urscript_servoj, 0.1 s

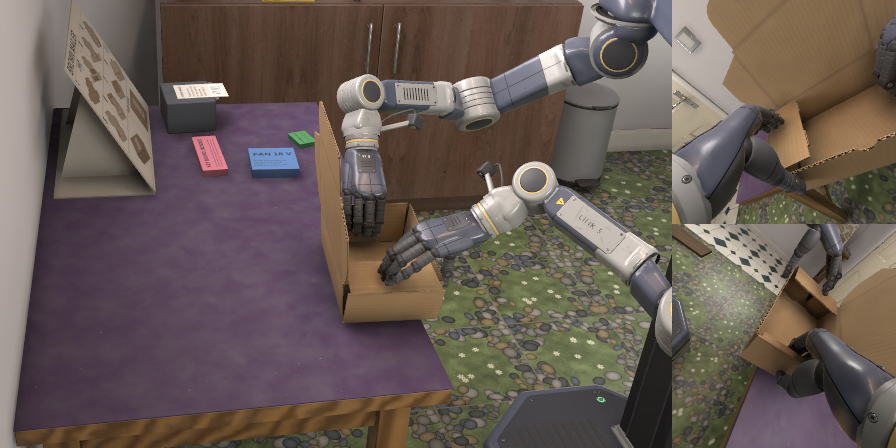R joints 26 58 -54 62 78 -85 -64, 559 -111 36, 0 -1 -100, 8 100 -1, 10, tips 15 42 122, 21 67 125, 5 69 124, -12 69 121, -27 70 109. L joints 45 54 -88 109 10 -73 66, 541 113 75, 30 -7 -95, -95 -6 -29, 95, tips 15 8 124, 21 -102 125, 4 -102 125, -12 -102 121, -28 -101 104. Torso joints 498. Base. Camera 968 1250 876, -21 -83 -51, -98 21 7
servoj([0.4604, 1.0203, -0.9387, 1.0754, 1.3536, -1.4855, -1.1090]) # right
rq_move(227) # right
set_thumb([0.015, 0.042, 0.122]) # right
set_index([0.021, 0.067, 0.125]) # right
set_middle([0.005, 0.069, 0.124]) # right
set_ring([-0.012, 0.069, 0.121]) # right
set_little([-0.027, 0.070, 0.109]) # right
servoj([0.7823, 0.9503, -1.5411, 1.8989, 0.1743, -1.2756, 1.1600]) # left
rq_move(2) # left
set_thumb([0.015, 0.008, 0.124]) # left
set_index([0.021, -0.102, 0.125]) # left
set_middle([0.004, -0.102, 0.125]) # left
set_ring([-0.012, -0.102, 0.121]) # left
set_little([-0.028, -0.101, 0.104]) # left
set_torso([0.498])
set_base([0.000, 0.000, 0.0000])

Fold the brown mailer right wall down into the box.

servoj([0.4562, 1.0222, -0.9371, 1.0685, 1.3580, -1.4838, -1.1129]) # right
rq_move(254) # right
set_thumb([0.017, 0.062, 0.113]) # right
set_index([0.021, 0.058, 0.122]) # right
set_middle([0.005, 0.067, 0.124]) # right
set_ring([-0.012, 0.067, 0.121]) # right
set_little([-0.027, 0.071, 0.109]) # right
servoj([0.7749, 0.9498, -1.5353, 1.8641, 0.2411, -1.2727, 1.1421]) # left
rq_move(42) # left
set_thumb([0.015, 0.009, 0.124]) # left
set_middle([0.005, -0.081, 0.127]) # left
set_little([-0.028, -0.102, 0.104]) # left
set_torso([0.497])
set_base([0.000, 0.000, 0.0001])
